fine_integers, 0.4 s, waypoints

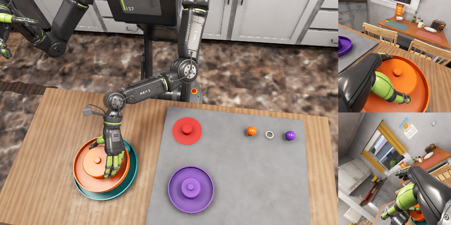R 451 -230 443, 22 98 -5, 96 -21 18, 96, tips 15 -12 123, 21 106 124, 4 106 125, -13 107 122, -28 104 102. L 685 -41 83, 50 -53 -69, -73 -68 -1, 96, tips 23 8 124, 24 -115 119, 6 -113 122, -12 -110 120, -28 -103 103. Base. Camera 859 327 939, -42 -16 -89, -19 98 -9
45059,-23045,44350,-13305,-12778,-14663,9600,1494,-1204,12306,2111,10565,12424,395,10633,12532,-1255,10669,12162,-2815,10436,10223,68508,-4081,8314,24115,-10610,10427,9600,2272,763,12350,2352,-11530,11917,554,-11345,12180,-1168,-11037,12030,-2819,-10329,10286,0,0,0

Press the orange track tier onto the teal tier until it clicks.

45578,-23139,44185,-13334,-12769,-14630,9600,1492,-1200,12307,2113,10562,12425,393,10631,12533,-1256,10665,12164,-2816,10434,10224,68895,-4149,8965,24295,-10296,10160,9229,1901,-4402,11947,2016,-8171,12690,400,-9490,12445,-1235,-10028,12326,-2825,-10458,10222,2,-1,0
